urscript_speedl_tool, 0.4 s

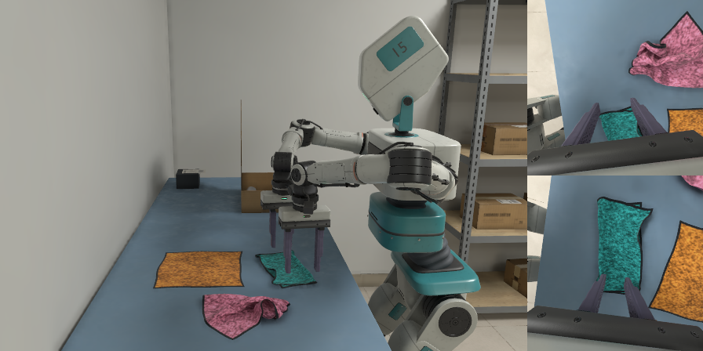R 58 552 1369, -1 100 0, -98 -1 -17, 41. L 107 534 1153, -1 100 0, -99 -1 -17, 69. Base. Camera 611, 0 24 97, 100 0 0

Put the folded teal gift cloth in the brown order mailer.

speedl(in_tool([0.106, -0.014, -0.006, 0.02, -0.01, -0.08]), a=5) # right
rq_move(179) # right
speedl(in_tool([0.130, 0.007, -0.042, 0.00, -0.01, 0.00]), a=5) # left
rq_move(136) # left
set_base([0.000, 0.000, 0.000])
